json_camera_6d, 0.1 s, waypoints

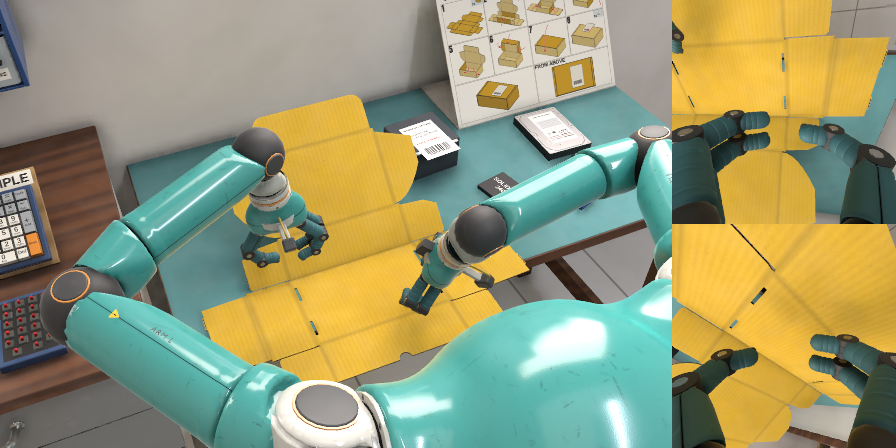R 137 96 1201, -27 36 89, -37 82 -45, 49, tips 0 -34 129, 12 33 131, -12 32 131. L -74 53 1133, 13 63 77, -95 30 -9, 27, tips 0 23 128, 12 -21 129, -12 -21 129. Base. Camera 952, -4 -73 -69
{"right": {"position": [0.137, 0.096, 1.201], "rotation": [0.889, 0.450, 0.090, -0.367, 0.815, -0.447], "gripper": 0.049, "thumb": [0.000, -0.034, 0.129], "index": [0.012, 0.033, 0.131], "middle": [-0.012, 0.032, 0.131]}, "left": {"position": [-0.074, 0.053, 1.133], "rotation": [0.285, 0.719, -0.634, -0.950, 0.301, -0.086], "gripper": 0.027, "thumb": [0.000, 0.023, 0.128], "index": [0.012, -0.021, 0.129], "middle": [-0.012, -0.021, 0.129]}, "base": [0.000, 0.000, 0.000]}

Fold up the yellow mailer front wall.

{"right": {"position": [0.148, 0.105, 1.193], "rotation": [0.954, 0.274, 0.122, -0.190, 0.867, -0.461], "gripper": 0.049, "thumb": [0.000, -0.034, 0.130], "index": [0.012, 0.032, 0.131], "middle": [-0.012, 0.032, 0.130]}, "left": {"position": [-0.064, 0.051, 1.142], "rotation": [0.332, 0.664, -0.670, -0.941, 0.285, -0.183], "gripper": 0.024, "thumb": [0.000, 0.020, 0.127], "index": [0.012, -0.018, 0.128], "middle": [-0.012, -0.018, 0.128]}, "base": [0.001, 0.000, 0.000]}
